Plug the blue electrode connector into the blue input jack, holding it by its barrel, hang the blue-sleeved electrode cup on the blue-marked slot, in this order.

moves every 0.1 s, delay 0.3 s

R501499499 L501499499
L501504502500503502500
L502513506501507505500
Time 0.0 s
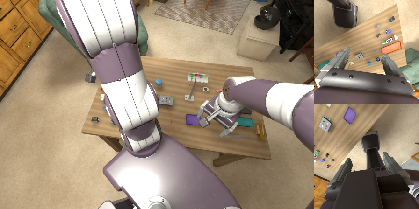C561 R555634304500600501572500431094e558532251 L461633346500600499428501569094e485528301

L504524513502512509500
L505532518502517512494
R501500499 L506535521502519512500
L506534521503517512493
L506531519503516511500
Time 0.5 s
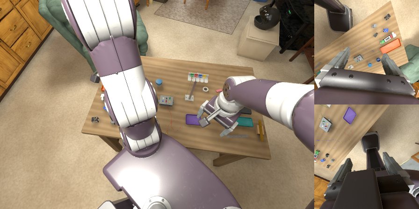C561 R555633305501600501572500431094e558532251 L462643351489599501441493580088e484531310

L507528517503515510494
L506528517503515510500
L506532519503517511494
L507538523503520513500
L508545528503523515494
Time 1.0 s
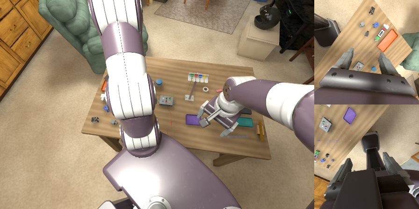C561 R555634304500600500572500431094e558532250 L464660361471595510470481593075e486542325

L508549531504525517500
L509552532504527518493
L509552531505528518500
L509551530505528518494
L508550528505528518500
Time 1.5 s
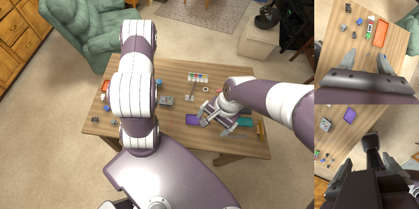C561 R555634304501600501572500431094e558532250 L467685376454584529516476596056e494571337

L507549526504528518494
L506547523504528517500
Re500500502 L506546520504528517500e496567496
Re500499501 L505541516504526516500e493563487
Re500499501 L504534511504522513500e491554483
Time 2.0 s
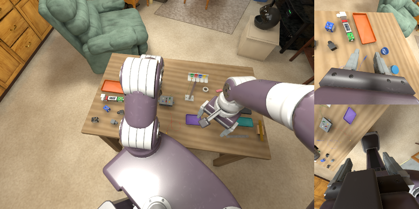C561 R555634304500600501572500431094e557532250 L470712392450566557566486574044e498607343

Re500500502 L503525506503515509500e492541483
Re499500502 L502518503502509505500e495528488
R500500498 L501510501501505502500
L501504500
hold
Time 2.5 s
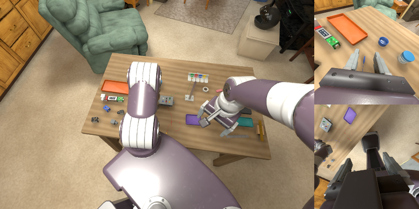C561 R555634304500600501572500431094e558532251 L472729398459553574588500548044e495632336

L500499499
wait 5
L500498498
L500497498
hold
hold
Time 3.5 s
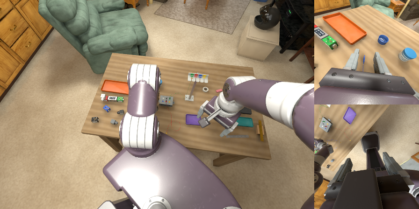C561 R555634304500600500572500431094e558532251 L472731398461553575589500546044e494633336

L500500499500500500486
L499503501
L498506502500500500487
L497510502
L497513504
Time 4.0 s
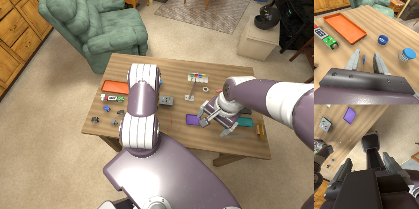C561 R555634304500600500572500431094e558532251 L472731398461553575589500546030e494634336

L498517502
L499518501
L500516499
L500512499
L500508498
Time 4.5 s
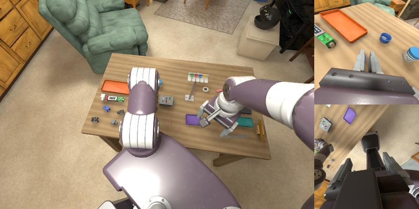C561 R555634304500600500572500431094e558532251 L471738400461553575589500547017e493643336

L500505498
hold
hold
L500500499500500500500
hold
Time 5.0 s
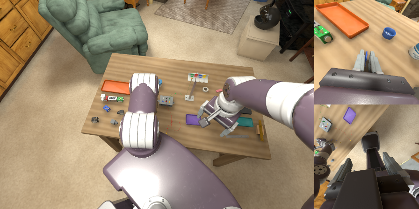C561 R555634304500600500572500431094e557532251 L470743401461553575589500546017e493648335

hold
L500500499500500500483
hold
hold
hold
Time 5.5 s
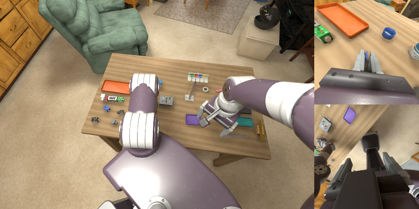C561 R555634304500600500572500431094e557532251 L470743401460552575589500546017e493648335

L501499499
L504492498
L507483497500499498500
L510478496498495493500
L513478495496489486500
L516479495495485481500
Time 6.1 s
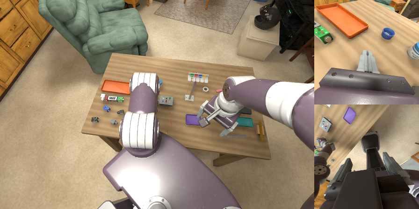C561 R555634304500600500572500431094e558532251 L472740400461553575588499547004e494644335

L518480495494483478500
L519482495494482476500
L520484494494481475500
L522486493493481476500
L523487492493482475500
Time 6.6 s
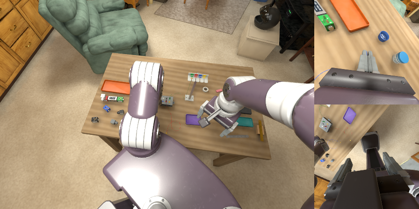C561 R555634304500600500572500431094e557532251 L480730398465572560569477568004e498624339

L524489492493482475500
L523492491493482476500
L523494492493482476500
L522496492494482475500
L522497492494482475500
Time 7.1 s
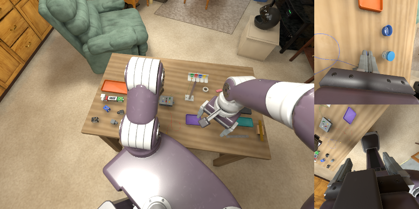C561 R555634304500600500572500431094e557532251 L492725394482589542529464589004e499610341

L521499491494482475500
L519501492494482475500
L518503492494481475500
L516505493494482475500
Re500500501 L513507493494482476500e486518496
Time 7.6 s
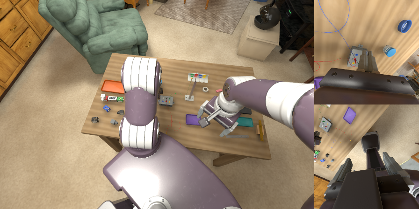C561 R555634304500600500572500431094e557532251 L503725390511594531482471594004e495608341

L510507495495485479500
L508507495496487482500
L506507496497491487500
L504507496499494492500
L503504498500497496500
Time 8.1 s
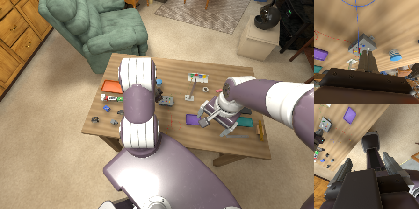C561 R555634304500600500572500431094e558532251 L510729388538588529448494585004e489616340

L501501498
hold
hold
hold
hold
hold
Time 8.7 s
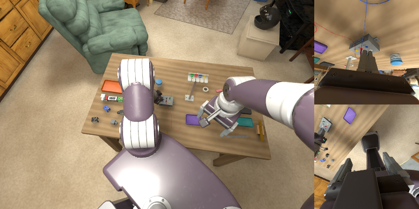C561 R555634304500600500572500431094e558532251 L511731387543585531443499582004e488620339

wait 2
L501500498501500497500
L501501498503500495500
L500503498505500493500e493511497
L500505498505500493500
L500505498503500495500
L500504498
L500503498
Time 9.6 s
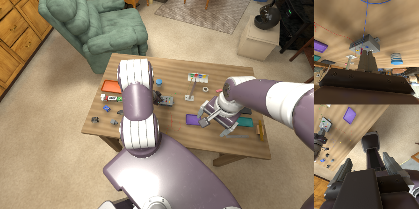C561 R555633304500600500572500431094e558532250 L512732387550580534443500582004e485623338

L500502499
hold
hold
hold
L500500499
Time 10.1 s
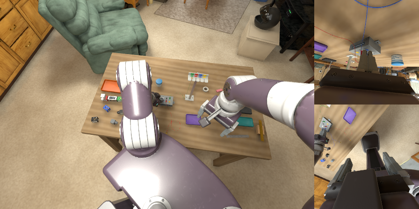C561 R555633304500600500572500431094e558532250 L512734387552578536443500582004e485626338

L500501499
L500501498
L500501498
L500501498
L500502499499500502500
L500502498497500504500
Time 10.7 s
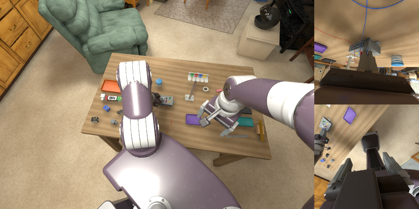C561 R555633304500600500572500431094e558532250 L512735387552578536443500582004e485627338

L500502498496500507500
L499502498495500507500
L499502498496500507500
L499503498497499505500
L499504498
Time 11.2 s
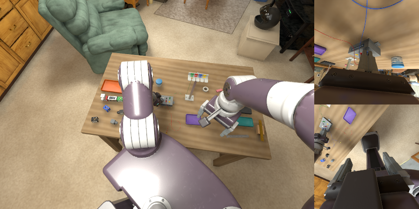C561 R555633304500600500572500431094e557532251 L511736387547583532443500582004e487625341

L499505497499500501500
L499505497
L499505498
hold
L500499499500500501500
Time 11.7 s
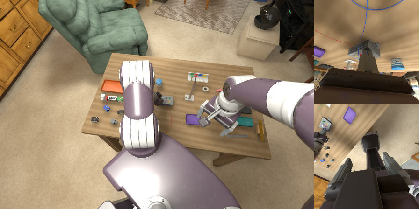C561 R555633304500600500572500431094e557532251 L511737387544585530443500582004e488625342

hold
hold
hold
hold
hold
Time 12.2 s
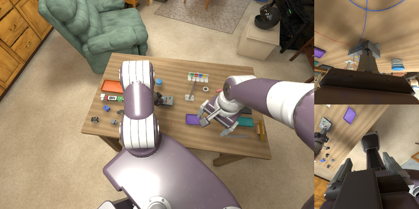C561 R555633304500600500572500431094e557532250 L511737387543585530443500582004e488624341

L499499498499500501500
L499498498
hold
L500498498
hold
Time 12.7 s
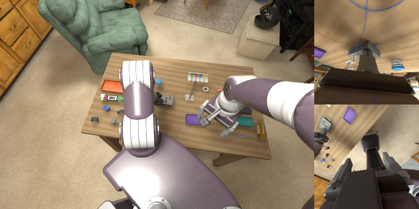C561 R555633304500600500572500431094e557532250 L511737387543585529443500582004e488624342

hold
hold
R509500498500503500500 L500498498500500500516
R518499498500507500500 L499497497
R529499497500510500500 L497489494
R538499496500513500500 L494481491500499500500
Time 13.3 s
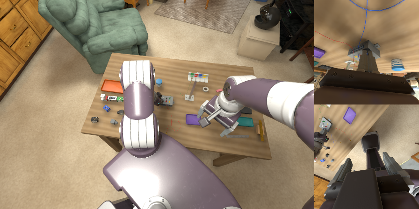C561 R556633304500600500572500430094e558532250 L511737387543586529443500582004e488624341

R545500493500516499500 L491476487498492501500
R548500490500517499500e507500499 L490476481495484501500e501467495
R543499488501515499500e509501498 L490481478492478502500e504468497
R535499488501513499500e511501496 L489487476491475503503e507474497
R525500491500509499500e508501498 L489493475491474503500e508481495
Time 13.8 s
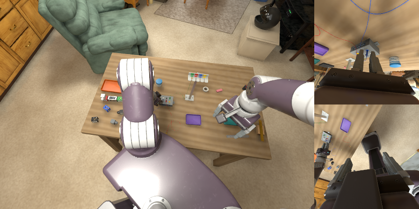C561 R574633303500600500554500416094e565532250 L508729382539587531437501577020e488612338

R516499494500506499500e505501499 L490498474491474502504e509487495
R507499496e502500499 L491502475491474502500e509493495
R502499497500501499500e500500499 L491506475491474503500e510497497
Re500500500 L492510475490474503500e511502500
L493514475490473503500e512506504
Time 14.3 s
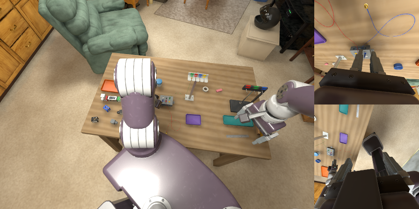C561 R588633299500600500538500408094e569532249 L503725370521593531409507541024e491603336

L494516478491474503503e512509509
L495516481492475503500e511511513
Re501499501 L496515486493479502500e509511513
L496513490494484502500e507511513
L497512492496488502500
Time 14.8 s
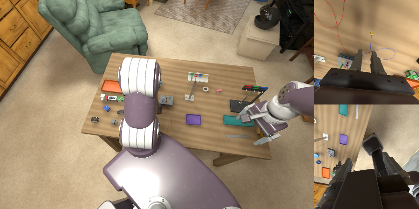C561 R589633299501600500538500407094e569532248 L499731358503598520400505493027e497606339

L498511493497492501500
L499506496
L499501497500499500500
hold
L500499499
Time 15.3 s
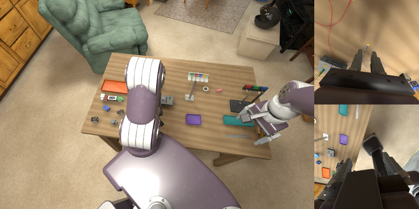C561 R589633299501600500538500407094e569532248 L498738354497599511405500469027e499611343

hold
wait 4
R500499497
hold
hold
hold
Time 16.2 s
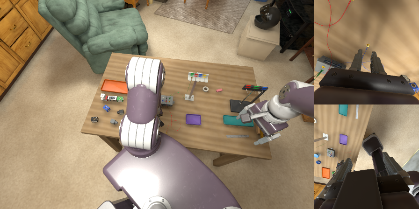C561 R589633299501600500538500407094e569532248 L498738354496599512405500468027e499611343

L500500500500503500493
L500502502500506500486
L500505503500509500500
L500508504500511501500
L500510503501508501500
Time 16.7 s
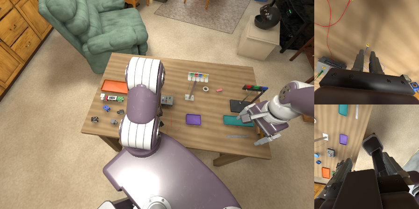C561 R589633298501600500538500407094e569532248 L498739355497599512404500472013e499612343

L500511501501505500500
L500509499
L500505499
hold
L500501499
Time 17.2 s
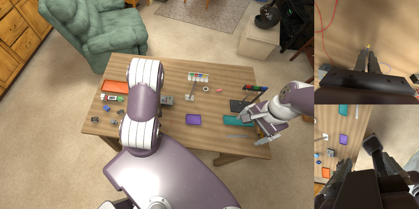C561 R589633298501600500538500407094e569532248 L498744356498599512401500485013e498618344

hold
hold
hold
L500501498500500500487
hold
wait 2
